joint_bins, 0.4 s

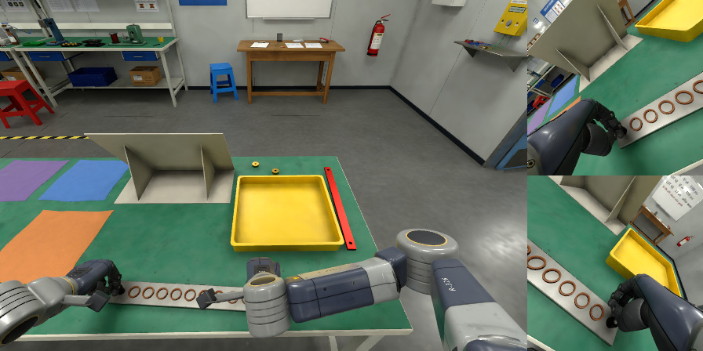R joints 14 62 -103 113 23 -95 98, 368 21 31, 0 1 -100, 100 5 0, 0, tips 17 54 116, 23 58 125, 5 50 122, -12 53 122, -27 55 110. L joints 105 86 -119 122 45 -36 40, 357 366 44, 2 1 -100, -100 -4 -2, 0, tips 11 -53 117, 22 -43 119, 5 -58 126, -13 -51 122, -27 -52 110. Torso joints 524. Base. Head 0 40. Camera 117 2 615, 76 0 -65, 0 -100 0

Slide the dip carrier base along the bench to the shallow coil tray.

127 128 129 127 130 123 128 100 124 85 141 130 160 135 127 152 132 128 149 128 127 148 129 123 132 128 123 137 128 126 86 124 171 143 130 99 134 127 101 133 128 106 129 127 108 129 128 128 128 128 128 128
